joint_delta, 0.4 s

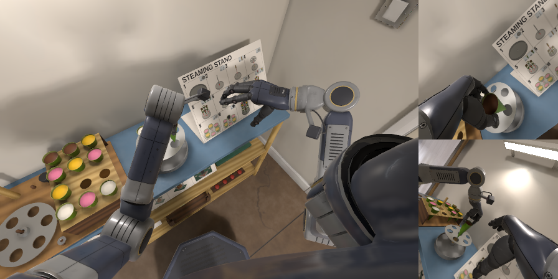R joints 84 23 -48 112 89 -90 -52, 410 -231 312, 35 45 -82, 50 65 57, 96, tips 15 -12 123, 21 106 124, 4 106 125, -13 107 122, -28 104 102. L joints -33 35 -9 91 -22 -99 39, 499 -35 232, 0 0 -100, -99 -12 0, 29, tips 15 -16 124, 15 -75 125, 6 -44 69, -10 -41 61, -21 -40 55. Torso joints 646. Base. Camera 99 -26 734, 51 -19 -84, -34 -94 0

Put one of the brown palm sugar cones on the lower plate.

L501456499464496567532485t500495499i500504500m500500500r500500500l500500500
